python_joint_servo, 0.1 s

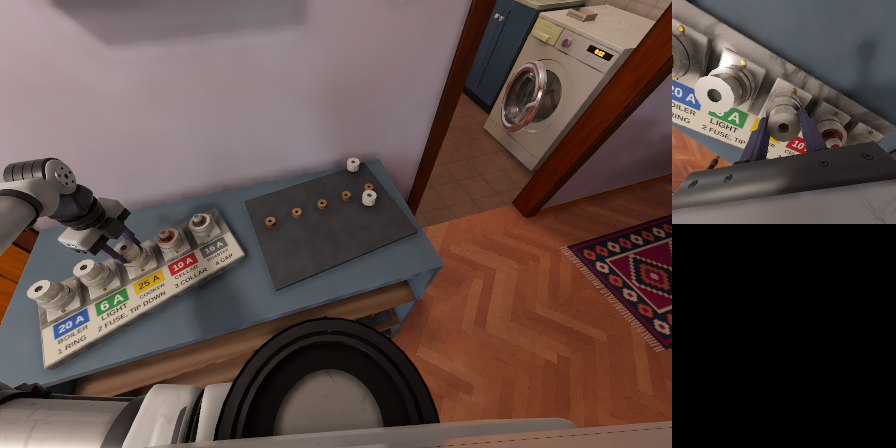R joints -93 99 102 84 79 79 -64, 598 461 885, 0 0 -100, 97 -26 0, 39. Torso joints 639. Base. Camera 244 -5 1422, 60 -4 -80, -6 -100 0
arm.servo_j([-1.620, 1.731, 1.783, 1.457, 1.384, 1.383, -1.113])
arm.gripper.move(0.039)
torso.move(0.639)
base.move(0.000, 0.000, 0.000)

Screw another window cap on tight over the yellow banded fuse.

arm.servo_j([-1.627, 1.714, 1.763, 1.461, 1.406, 1.400, -0.632])
arm.gripper.move(0.029)
